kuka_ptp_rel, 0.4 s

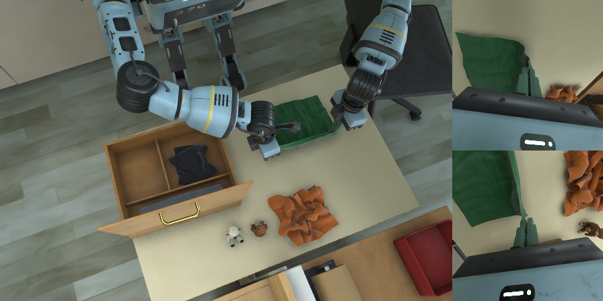R joints 124 8 -107 76 97 -66 -23, 572 21 892, 13 14 -98, 99 0 13, 2. L joints 127 45 -112 93 97 -65 134, 571 250 891, 12 -13 -98, 99 -2 12, 2. Torso joints 404. Base. Camera 902 -242 2017, -31 13 -94, 35 94 1

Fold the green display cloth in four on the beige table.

R: PTP_REL {A1 2.44, A2 2.29, A3 -0.21, A4 11.17, A5 -3.82, A6 1.00, A7 9.90}
R: GRIP(0.0)
L: PTP_REL {A1 2.41, A2 6.29, A3 -0.26, A4 11.71, A5 -4.43, A6 0.01, A7 6.35}
L: GRIP(2.4)
